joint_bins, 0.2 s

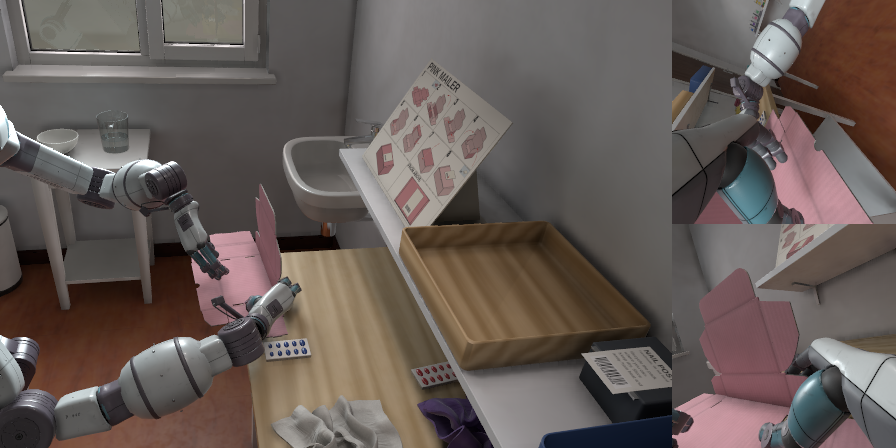R joints 58 25 -14 88 91 -54 -8, 813 -104 805, -3 84 -54, 89 27 37, 59, tips 32 21 153, 30 100 155, 6 99 154. L joints 69 34 -42 122 46 -70 -37, 689 22 830, 56 5 -83, -10 100 0, 71, tips 21 -13 154, 30 -104 155, 5 -104 154. Torso joints 347. Base. Camera 652 -1282 1746, 23 83 -51, 97 -22 8

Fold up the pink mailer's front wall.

128 128 128 128 128 128 128 87 128 128 128 128 128 128 128 127 128 108 129 122 158 84 132 138 150 128 128 128 128 128 128 128 128 128 128 128 128 128
